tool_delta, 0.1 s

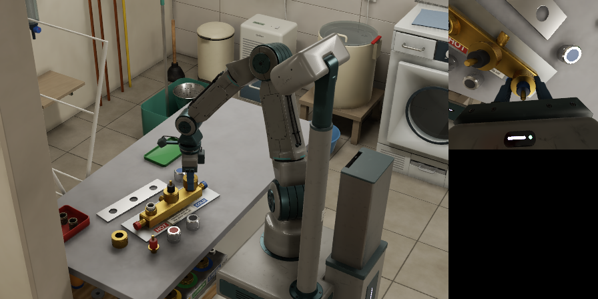R -103 1316 1815, 0 100 -1, 0 1 100, 46. Base. Camera 1387, 0 55 84, 100 0 0

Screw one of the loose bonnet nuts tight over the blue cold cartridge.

R502501501500499564490 B500500500
